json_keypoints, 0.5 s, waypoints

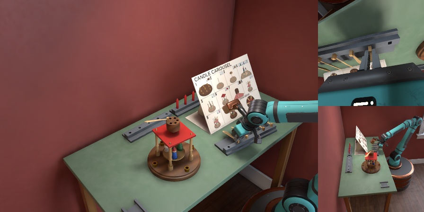R 379 59 52, 40 -10 -91, 21 98 -1, 8. Camera -178 1022 961, 63 -55 -56, -68 -74 -4
{"arm": {"points": [330.6, 70.5, 161.4, 375.7, 45.5, 52.2, 381.4, 72.8, 51.9]}}

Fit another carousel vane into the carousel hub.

{"arm": {"points": [339.7, 84.2, 211.8, 383.2, 59.8, 102.2, 388.9, 78.9, 102.0]}}
